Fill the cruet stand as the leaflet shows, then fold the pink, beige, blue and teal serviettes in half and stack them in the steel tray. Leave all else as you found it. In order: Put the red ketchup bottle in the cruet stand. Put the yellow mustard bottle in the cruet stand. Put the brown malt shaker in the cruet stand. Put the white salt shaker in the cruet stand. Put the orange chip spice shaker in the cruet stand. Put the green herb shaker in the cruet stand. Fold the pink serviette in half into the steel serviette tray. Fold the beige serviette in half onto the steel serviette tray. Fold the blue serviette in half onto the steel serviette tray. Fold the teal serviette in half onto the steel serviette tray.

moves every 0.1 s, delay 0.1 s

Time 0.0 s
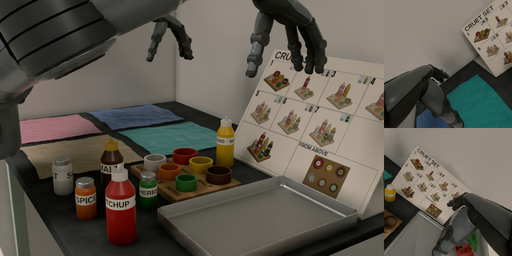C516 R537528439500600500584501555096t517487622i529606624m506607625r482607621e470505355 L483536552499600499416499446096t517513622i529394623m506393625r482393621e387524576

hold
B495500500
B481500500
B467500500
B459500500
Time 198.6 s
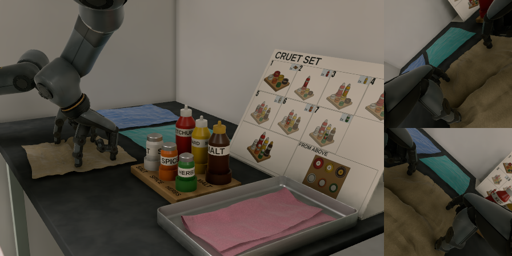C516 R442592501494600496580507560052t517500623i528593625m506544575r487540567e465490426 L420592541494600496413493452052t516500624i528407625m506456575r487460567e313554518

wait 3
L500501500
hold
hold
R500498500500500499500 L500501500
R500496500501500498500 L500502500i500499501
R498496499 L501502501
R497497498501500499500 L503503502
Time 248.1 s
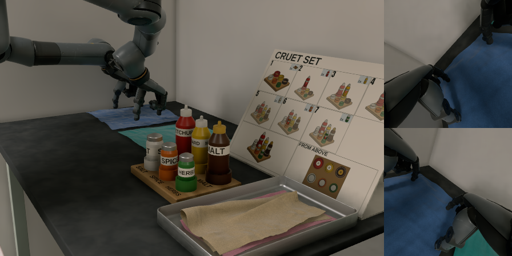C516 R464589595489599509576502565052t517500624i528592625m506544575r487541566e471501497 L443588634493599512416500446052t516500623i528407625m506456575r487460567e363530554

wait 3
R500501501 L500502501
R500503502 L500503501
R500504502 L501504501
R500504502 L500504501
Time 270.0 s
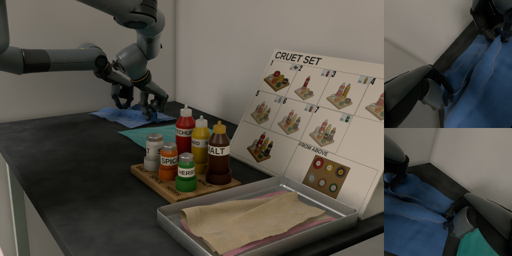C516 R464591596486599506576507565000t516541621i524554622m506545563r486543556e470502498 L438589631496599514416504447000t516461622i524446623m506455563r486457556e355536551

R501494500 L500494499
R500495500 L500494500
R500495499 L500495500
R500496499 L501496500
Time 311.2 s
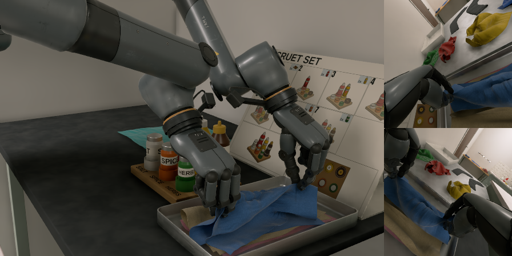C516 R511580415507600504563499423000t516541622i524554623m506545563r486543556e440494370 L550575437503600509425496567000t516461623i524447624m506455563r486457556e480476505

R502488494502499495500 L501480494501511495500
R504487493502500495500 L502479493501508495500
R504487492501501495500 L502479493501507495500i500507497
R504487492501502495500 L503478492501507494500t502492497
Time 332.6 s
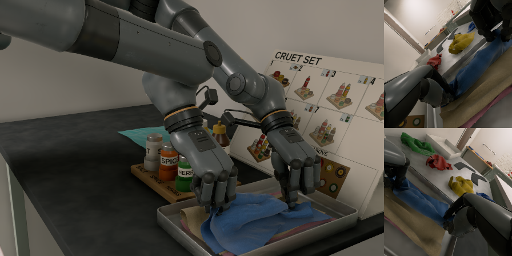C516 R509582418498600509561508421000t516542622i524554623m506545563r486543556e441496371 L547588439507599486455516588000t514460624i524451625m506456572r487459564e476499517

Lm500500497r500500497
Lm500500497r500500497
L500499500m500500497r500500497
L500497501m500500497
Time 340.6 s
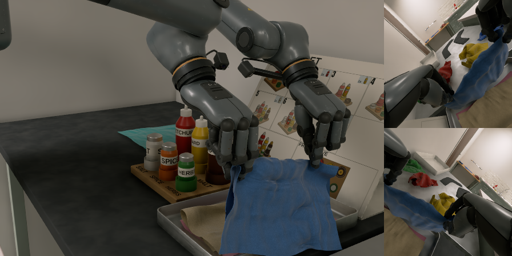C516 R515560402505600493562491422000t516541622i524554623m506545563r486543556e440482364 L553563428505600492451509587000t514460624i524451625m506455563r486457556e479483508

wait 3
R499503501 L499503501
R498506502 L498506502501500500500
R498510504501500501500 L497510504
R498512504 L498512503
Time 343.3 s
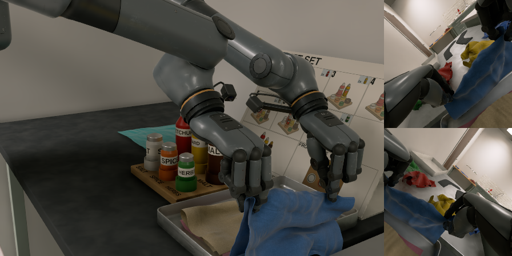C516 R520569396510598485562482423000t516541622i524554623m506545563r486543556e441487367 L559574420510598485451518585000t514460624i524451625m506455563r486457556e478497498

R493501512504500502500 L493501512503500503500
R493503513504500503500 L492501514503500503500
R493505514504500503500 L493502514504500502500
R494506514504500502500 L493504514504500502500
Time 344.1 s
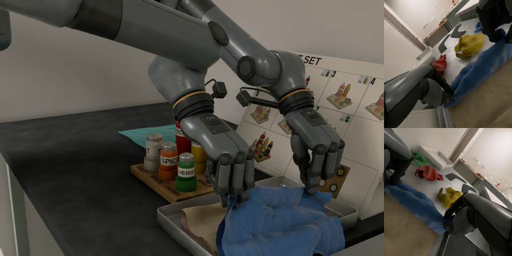C516 R514574408503600496563495422000t516541622i524554623m506545563r486543556e441490370 L552577432503600495450506587000t514460624i524451625m506455563r486457556e479491506

R494509512503500502500e500510504 L495507510504500502500
R493509512503500502500 L495507510503500502500
R493509512503500502500 L495507510503500502500
R494509512503500502500 L496507509503500502500
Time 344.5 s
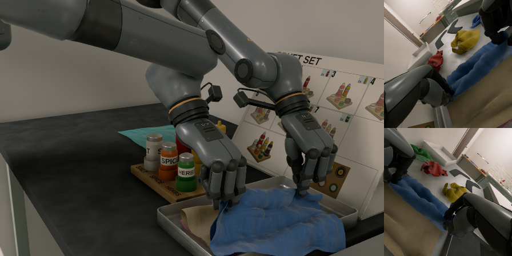C516 R511579414500600501563501422000t516542622i524554623m506545563r486543556e441494371 L550581437500600501450499587000t514460624i524451625m506455563r486457556e479491508

R494510512504500503500 L497506507502500501500
R494510512504500503500 L497506506502500501500
R495508510503500502500 L497505506502500501500
R496506508503500501500 L498504505502500501500
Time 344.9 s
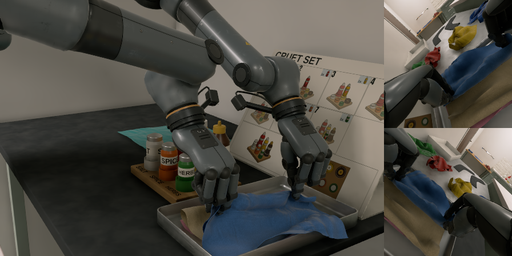C516 R508583419496600506562507422000t516542622i524554623m506545563r486543556e441497373 L549583440498600504450496587000t514460624i524451625m506455563r486457556e479492509

R497504506 L498503503
R498502503
hold
hold
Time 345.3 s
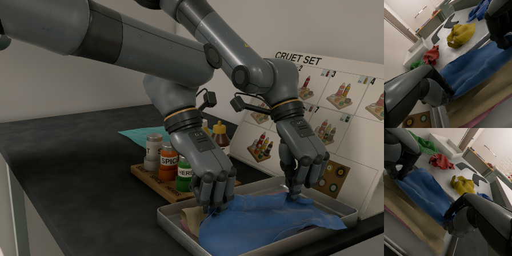C516 R508583420496600507562508422000t516542622i524554623m506545563r486543556e441498373 L548584440498600504450495587000t514460624i524451625m506455563r486457556e479492509

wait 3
Lt505478491i498520490
Lt504488495i499510495m500501504r500501503
Lt504501499i501494501m500501508r500502508
Lt504508500i501489500m500499508r500501507
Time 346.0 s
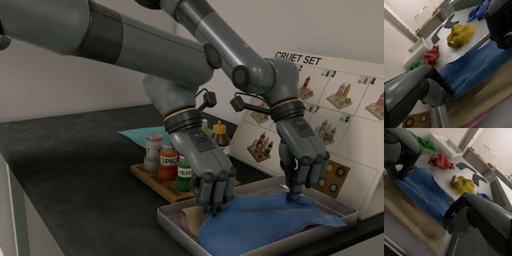C516 R508583420496600507562508422000t516542622i524554623m506545563r486543556e441498373 L548584440498600504450495587000t513459623i524449625m506456567r487459560e479492509

Lt504509501i501489500m500500506r500501506
Lt502508501i501492500m500500505r500501504
Lt500503500i500497500m500501503
hold
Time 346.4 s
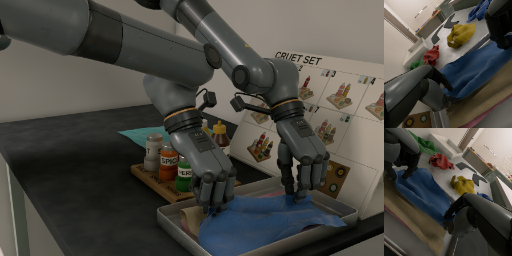C516 R508583420496600507562508422000t516542622i524554623m506545563r486543556e441498373 L548584440498600505450495587004t517468623i525439625m506456575r487460567e479492509

L500499501t500502500i500498500
L499499501t500502500i500498500
L499498502
L499497502
hold
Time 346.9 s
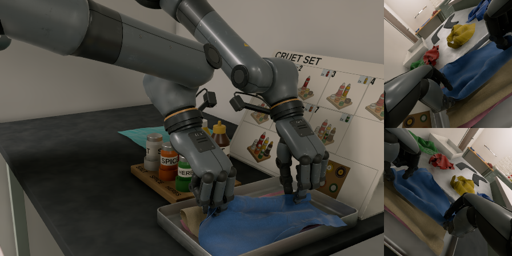C516 R508583420496600507562508422000t516542622i524554623m506545563r486543556e441498373 L548583441498600505450495587007t517470623i525437625m506456575r487460567e479491510

hold
L500499500
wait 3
L499495500499500500500
L499490499498500499500e501490504
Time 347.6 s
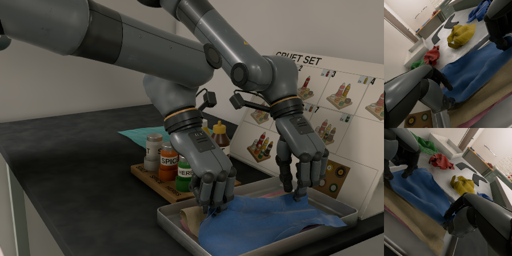C516 R508583420496600507562508422000t516542622i524554623m506545563r486543556e441498373 L548583441498600504450495587007t517470623i525437625m506456575r487460567e479490511

L500485497497500498500
L501484495496500498500
L504488489496500498500
L506494482495499497500
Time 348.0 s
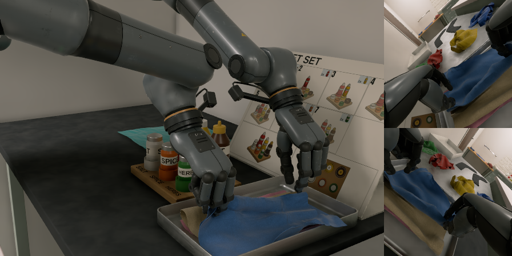C516 R508583420496600507562508422000t516542622i524554623m506545563r486543556e441498373 L549577439500600499450501587007t517470623i525437625m506456575r487460567e479487512

L508499478495498497500
L510501476495498497500
L510501475494498496500
L510501475494498496500
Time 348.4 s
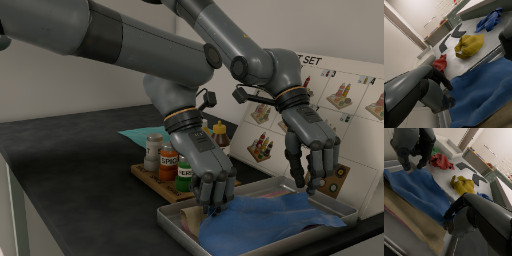C516 R508583420496600507562508422000t516542622i524554623m506545563r486543556e441498373 L553576427506599491448511585007t517470623i525437625m506456575r487460567e479491505

L509503479495498497500
L508505482496499497500
L505507488
L502510494
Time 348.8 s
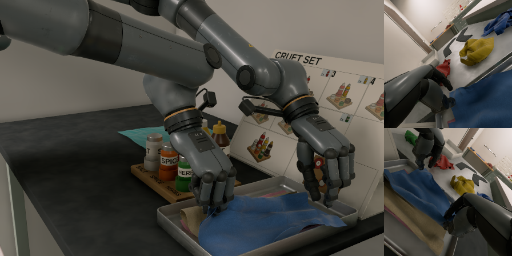C516 R508583420496600507562508422000t516542622i524554623m506545563r486543556e441498373 L556578420509598485447517583007t517470623i525437625m506456575r487460567e478497498

L501508497
L501507499500499500500
hold
hold
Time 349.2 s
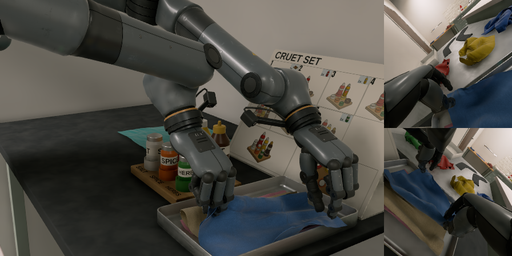C516 R508583420496600507562508422000t516542622i524554623m506545563r486543556e441498373 L557581419509598485447517583007t517470623i525437625m506456575r487460567e477500495

hold
hold
L501501501
L502503502501500500500
L503506502501500501500
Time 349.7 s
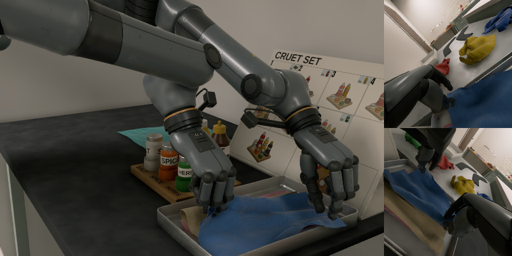C516 R508583420496600507562508422000t516542622i524554623m506545563r486543556e441498373 L558581419510598486447517583007t517470623i525437625m506456575r487460567e476501495

L503508502501500501500
L502510502
L501510501501500500500
L500510500
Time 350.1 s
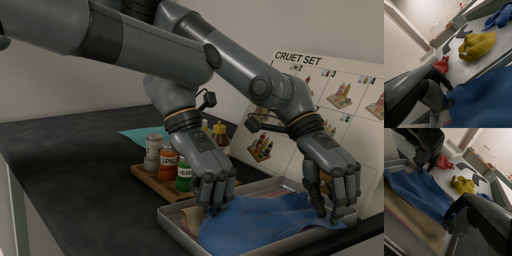C516 R508583420496600507562508422000t516542622i524554623m506545563r486543556e441498373 L559585420509599487447516583007t517470623i525437625m506456575r487460567e474505490

L500509500
L499507500
L499505500
hold
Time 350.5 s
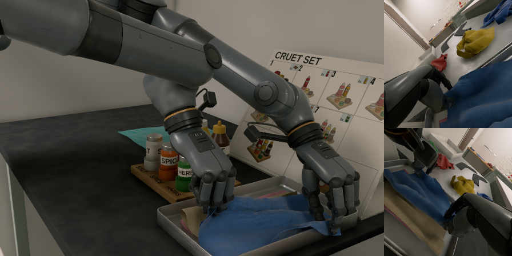C516 R508583420496600507562508422000t516542622i524554623m506545563r486543556e441498373 L558588419509599487447515583007t517470623i525437625m506456575r487460567e473508487

hold
L500500500
hold
hold
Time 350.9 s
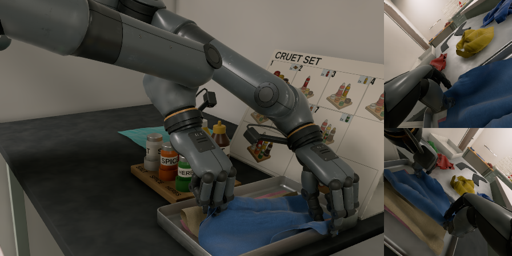C516 R508583420496600507562508422000t516542622i524554623m506545563r486543556e441498373 L558589420509599487447515583007t517470623i525437625m506456575r487460567e473508486

Lt500497500i500502500
Lt500495500i500504500
hold
Lt500496500i500505500
Lt500496500i500505500
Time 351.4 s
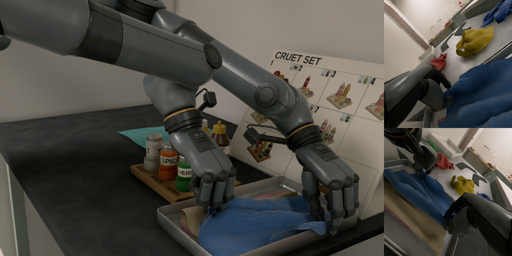C516 R508583420496600507562508422000t516542622i524554623m506545563r486543556e441498373 L558589420509599487447515583000t517465623i525441625m506456575r487460567e473508486

Lt500496500i500505500
Lt500496500i500506500
Lt500495500i499507499
Lt500495500i500504499
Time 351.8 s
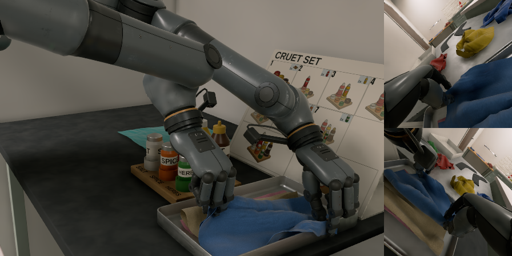C516 R508583420496600507562508422000t516542622i524554623m506545563r486543556e441498373 L558589419509599487447516583000t517463624i524442626m506456575r487460567e473508486

Lt500494499
Lt500495499i499509498
Lm500500498r500500498
Lt501495498i499510497m500500497
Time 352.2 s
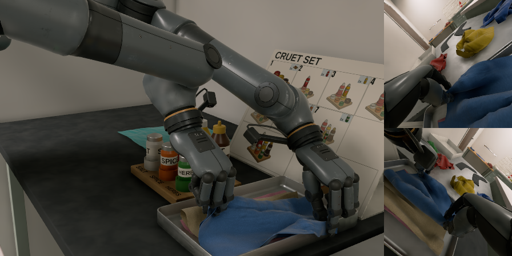C516 R508583420496600507562508422000t516542622i524554623m506545563r486543556e441498373 L558589420509599487447516583000t516461624i524442627m506456575r487460567e473508486

Lt501494498i499511497r500500498
Lm500500498r500499498
hold
hold
L500499501
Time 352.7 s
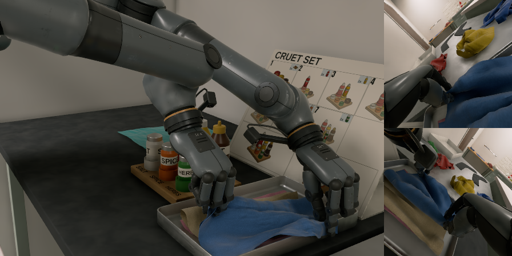C516 R508583420496600507562508422000t516542622i524554623m506545563r486543556e441498373 L558589419509599487447516583000t516462624i524443627m506456571r487459563e473508486

L499498501
L500496500
L500495500
L500494500
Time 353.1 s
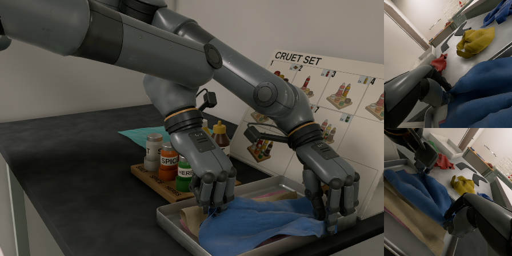C516 R508583420496600507562508422000t516542622i524554623m506545563r486543556e441498373 L558588420508599487446515583000t516463625i524444626m506456571r487459563e473507488

L500493500
L500493499
L500493500
R499500499 L500492499
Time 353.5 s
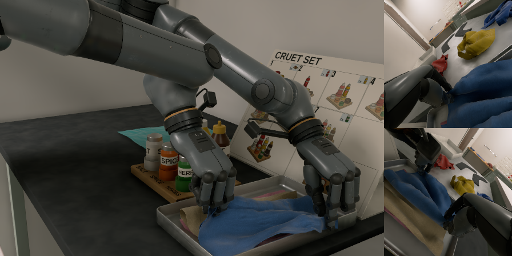C516 R508583420496600507562508422000t516542622i524554623m506545563r486543556e441498373 L558586420509599487446515583000t516464625i524445626m506456571r487459563e474505490

L499492499e504491504
L499492500
L499493501
hold
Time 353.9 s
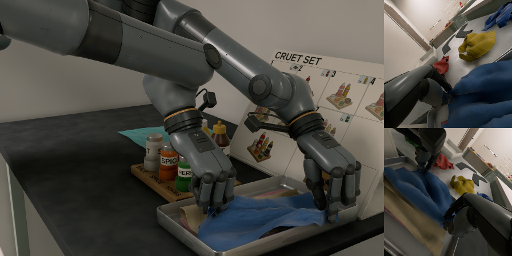C516 R508584420496600507562508422000t516542622i524554623m506545563r486543556e441498373 L558583419509599487446515583000t516464625i524445626m506456571r487459563e476502492

L500498500
hold
R500499501 L500499501
hold
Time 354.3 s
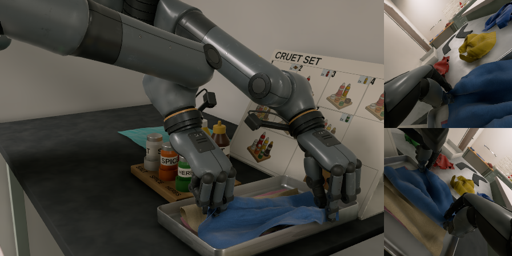C516 R508583420496600507562508422000t516542622i524554623m506545563r486543556e441498373 L558583420509599487446515583000t516464625i524445626m506456571r487459563e476502492

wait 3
L499500500
L499502500t501492498i499507498
L499504500t501493498
L499505500
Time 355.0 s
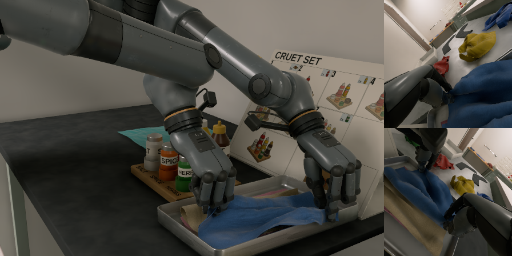C516 R508583420496600507562508422000t516542622i524554623m506545563r486543556e441497373 L558583420509599487446515583000t516464625i524445626m506456571r487459563e475503491

L500504500
L499503500m500500501r500500501
L499502501i500506498
hold
